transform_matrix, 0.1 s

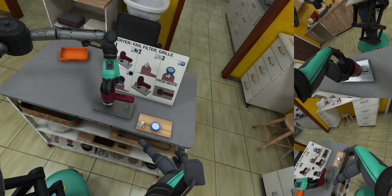R 484 -147 379, 25 83 -50, 78 -48 -39, 96, tips 15 -12 123, 21 106 124, 4 106 125, -13 107 122, -28 104 102. L 513 265 172, 0 1 -100, 43 90 0, 52, tips 14 -12 124, 24 -79 125, 6 -79 125, -10 -40 61, -21 -39 55. Base. Camera 322 -208 760, 44 44 -79, 83 -53 16
right matrix: 0.566 0.784 0.254 0.484 0.295 -0.480 0.826 -0.147 0.770 -0.393 -0.503 0.379; gripper: 0.096; thumb: 0.015 -0.012 0.123; index: 0.021 0.106 0.124; middle: 0.004 0.106 0.125; ring: -0.013 0.107 0.122; little: -0.028 0.104 0.102
left matrix: -0.903 0.430 -0.002 0.513 0.430 0.903 0.006 0.265 0.005 0.004 -1.000 0.172; gripper: 0.052; thumb: 0.014 -0.012 0.124; index: 0.024 -0.079 0.125; middle: 0.006 -0.079 0.125; ring: -0.010 -0.040 0.061; little: -0.021 -0.039 0.055
base: 0.000 0.000 0.000

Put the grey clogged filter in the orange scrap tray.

right matrix: 0.566 0.784 0.255 0.483 0.295 -0.481 0.826 -0.146 0.770 -0.392 -0.503 0.379
left matrix: -1.000 -0.019 -0.005 0.512 -0.019 1.000 0.004 0.266 0.005 0.004 -1.000 0.172; gripper: 0.037; thumb: 0.016 -0.031 0.121; index: 0.023 -0.070 0.124; middle: 0.006 -0.070 0.123; ring: -0.010 -0.040 0.058; little: -0.021 -0.039 0.053
base: 0.000 0.000 -0.001
